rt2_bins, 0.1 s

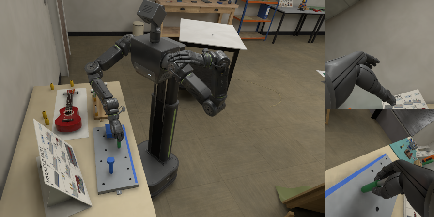R 458 162 919, 5 -1 -100, 27 96 1, 12, tips 13 27 105, 20 52 105, 6 51 106, -9 36 47, -18 35 43. L 312 383 1432, 56 -64 -53, -66 4 -75, 81, tips 13 10 103, 18 -89 104, 3 -90 105, -11 -90 102, -24 -88 86. Base. Camera 1039 948 1844, -62 -52 -58, -69 72 9

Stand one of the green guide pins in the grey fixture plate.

0 128 128 126 128 128 128 254 128 128 128 128 128 128 128 128 128 128 128 128 128 128 128 128 128 128 128 128 128 0 128 128 128 128 128 128 128 128 128 128 128 128 128 128 128 128 128 128
